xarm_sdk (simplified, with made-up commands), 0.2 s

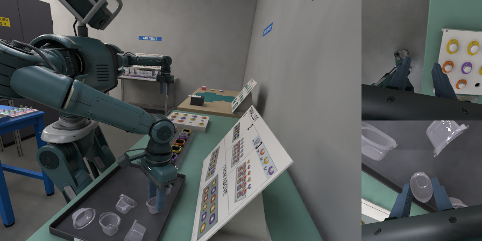R 412 -426 38, -1 -2 -100, -61 79 -1, 34. L 330 449 172, 0 1 -100, 94 -35 -1, 38. Base. Camera 468 -856 414, -1 95 -31, 100 3 7
right.set_servo_cartesian([412.3, -425.9, 38.5, -179.4, -1.2, -142.4])
right.set_gripper_position(266)
left.set_servo_cartesian([330.3, 449.2, 172.5, -179.6, -0.7, 69.3])
left.set_gripper_position(296)
base.move(0.0, 0.0, 0.0)

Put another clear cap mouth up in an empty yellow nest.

right.set_servo_cartesian([413.6, -423.0, 63.5, -179.4, -1.1, -142.4])
right.set_gripper_position(238)
base.move(-0.2, 0.2, 0.0)
